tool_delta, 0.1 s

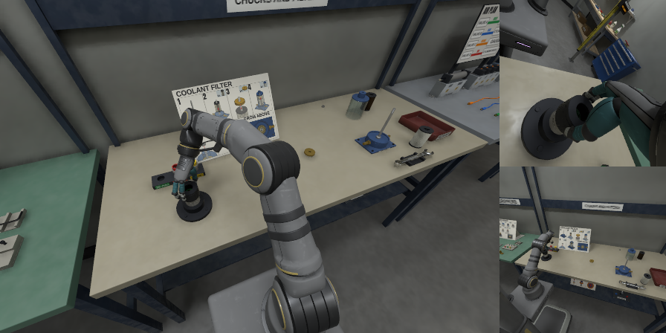R -194 509 401, -1 100 0, -44 0 -90, 52, tips 13 10 104, 20 75 107, 5 73 105. Base. Camera 608, 0 71 70, 100 0 0

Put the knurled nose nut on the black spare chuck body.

R500499507500499500485t502521496i500497500m500483496 B500500500
